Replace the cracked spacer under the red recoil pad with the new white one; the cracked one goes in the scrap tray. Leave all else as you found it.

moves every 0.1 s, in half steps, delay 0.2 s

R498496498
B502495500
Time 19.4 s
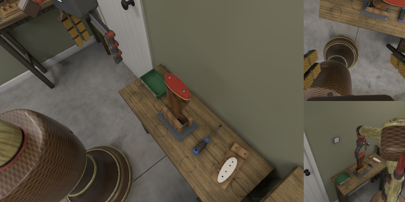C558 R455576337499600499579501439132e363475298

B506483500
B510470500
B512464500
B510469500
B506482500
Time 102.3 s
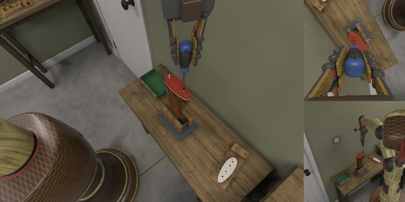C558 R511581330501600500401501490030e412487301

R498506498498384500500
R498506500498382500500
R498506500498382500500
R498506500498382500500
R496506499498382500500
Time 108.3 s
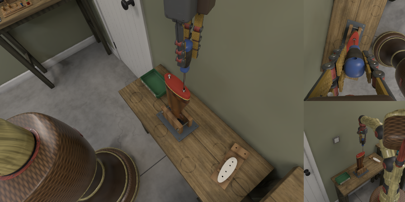C558 R511580330500600500462500408030e412487301

R496506501498382500500
R496506501498382500500
R496506501498382500500
R494506499498380498500
R494506499500380498500
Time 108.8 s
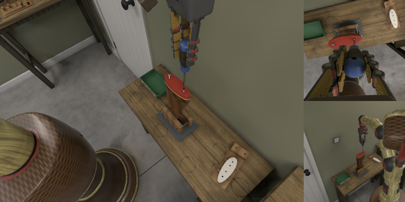C558 R511580331500600500554500416030e413487301

R496506499500382500500
R496506501498382500500
R496506501498382498500
R494506499498382498500
R494506499500382498500
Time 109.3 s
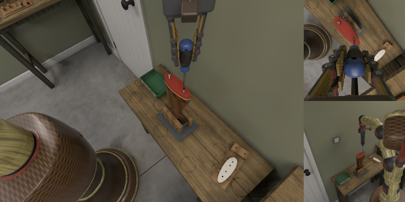C558 R511580331500600500600500507030e413487301

R496506499500382498500
R496506499500382500500
R496506499500380500500
R496504499500388498500
R494496499500430498500
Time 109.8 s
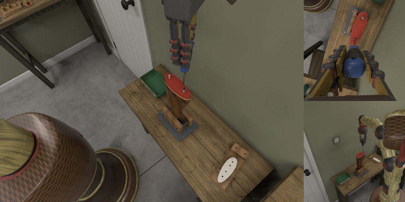C558 R511580331500600500542500591030e413487301

R494488499500480498500
R496486501500540500500
R496486501502590500500
R496492499502612500500
R496494499502616500500
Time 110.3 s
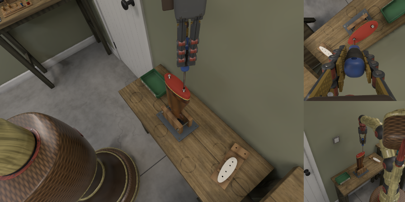C558 R511579331500600500504500600030e412487301

R498496500500616500500
R498498500500616500500
R498498500500616500500
R498496498502616500500
R498494498502616500500
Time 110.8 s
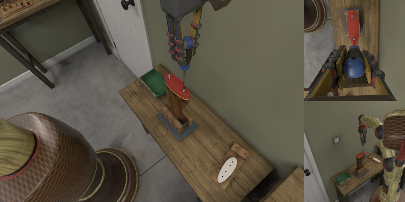C558 R511578331500600500593500537030e412487301

R498494498502616502500
R498496498502616502500
R498498498500618500500
R496496499500618500500
R496496499502616500500
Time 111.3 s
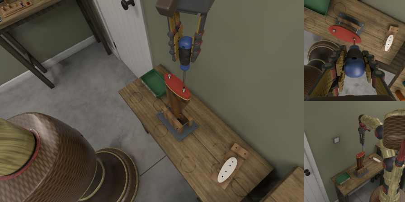C558 R511578331500600500583500445030e412487301

R495496497502616500500
R495496497502616500500
R496496499500616500500
R496496499500616500500
R496496499502616500500
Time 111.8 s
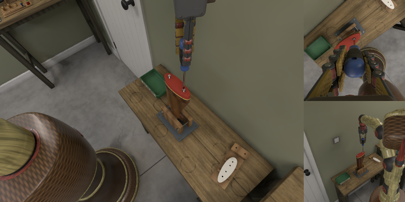C558 R511578330500600500491500400030e412487301

R496494499502616500500
R496494499502616500500
R496496499502610500500
R496502499502570500500
R496504501500526500500
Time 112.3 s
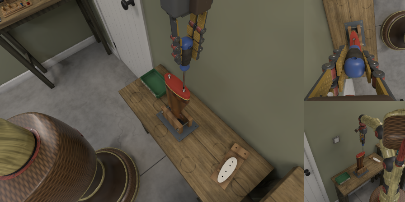C558 R511578330500600500409500460030e412487301

R496508501
R496510501
R496506499
hold
hold
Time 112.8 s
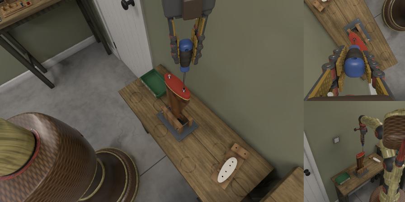C558 R511580330500600500401500490030e412487301

hold
R496506501500452500500
R496506499500404500500
R496506501498384500500
R498506500498384500500
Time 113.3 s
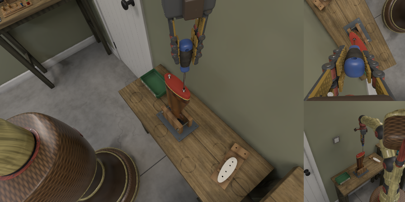C558 R511580330500600500403500478030e412487301

R498506500498382500500
R498506498500382500500
R496506499500382500500
R496506501498382500500
R496506501498380500500
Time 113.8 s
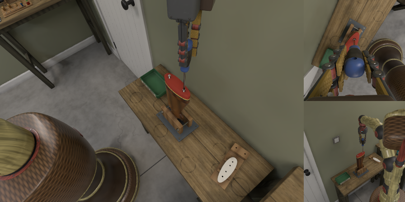C558 R511580330500600500472500404030e413487301

R496506501498380500500
R494506499500382498500
R494506499500382498500
R494506499498382498500
R496506501498382500500
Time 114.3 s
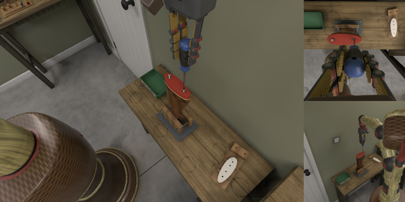C558 R511580331500600500571500429030e412487301

R496506501498382500500
R496506499498382500500
R494506499500382498500
R494506499500380498500
R494506499500380498500
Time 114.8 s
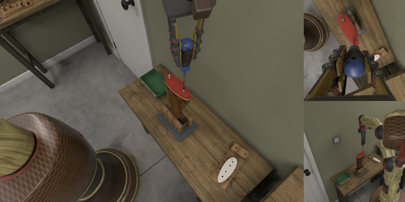C558 R511579331499600500593500538030e412487301

R496506499500382498500
R496506499500382498500
R496504499500390498500
R496496499500428500500
R496488501500480500500
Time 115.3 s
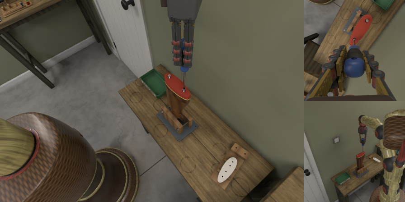C558 R511579331500600500511500599030e412487301

R496486501500542500500
R494486499502590498500
R494492499502612500500
R496494499502616500500
R500496500500616500500
